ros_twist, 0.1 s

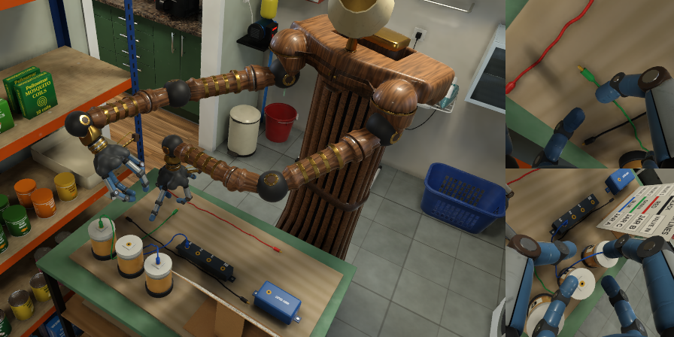R 817 -210 347, -31 59 -74, 91 40 -6, 55, tips 0 -38 179, 37 0 179, 0 38 179, -38 0 179. L 605 -301 100, 0 0 -100, -31 95 0, 28, tips 0 24 163, 146 0 157, 0 -24 163, -144 0 159. Base. Camera 1339 731 1364, -58 -50 -65, -71 69 11

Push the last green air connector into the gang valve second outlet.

right_twist: {linear: {x: -0.048, y: 0.044, z: 0.030}, angular: {x: 0.57, y: -0.31, z: 0.55}}
right_gripper: {position: 0.055}
right_thumb: {thumb_x: 0.000, thumb_y: 0.000, thumb_z: 0.000}
right_index: {index_x: 0.000, index_y: 0.000, index_z: 0.000}
right_middle: {middle_x: 0.000, middle_y: 0.000, middle_z: 0.000}
right_ring: {ring_x: 0.000, ring_y: 0.000, ring_z: 0.000}
left_twist: {linear: {x: 0.000, y: 0.000, z: 0.000}, angular: {x: 0.00, y: 0.00, z: 0.00}}
left_gripper: {position: 0.028}
left_thumb: {thumb_x: 0.000, thumb_y: 0.000, thumb_z: 0.000}
left_index: {index_x: 0.000, index_y: 0.000, index_z: 0.000}
left_middle: {middle_x: 0.000, middle_y: 0.000, middle_z: 0.000}
left_ring: {ring_x: 0.000, ring_y: 0.000, ring_z: 0.000}
cmd_vel: {linear: {x: 0.000, y: 0.000}, angular: {z: 0.00}}
